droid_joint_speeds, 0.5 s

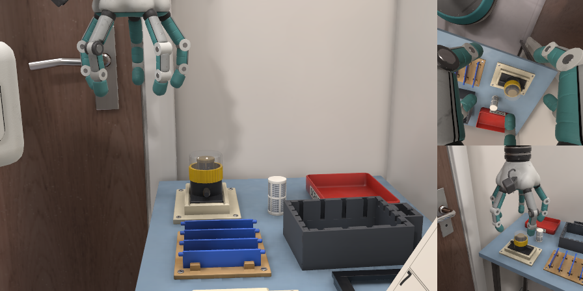R joints -17 21 113 0 47 13, 518 146 209, -1 0 -100, 100 7 0, 109, tips 0 -67 147, 58 -19 147, 35 49 147, -35 49 147, -57 -19 147. Torso joints 728. Camera -43 -414 307, 78 58 -24, 59 -81 -1

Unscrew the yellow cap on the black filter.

[0.11, 0.21, -0.18, 0.00, -0.04, 1.66, 0.53, 0.000, 0.032, -0.002, -0.038, 0.013, -0.008, -0.024, -0.033, -0.008, 0.025, -0.033, -0.008, 0.038, 0.013, -0.008, 0.000]
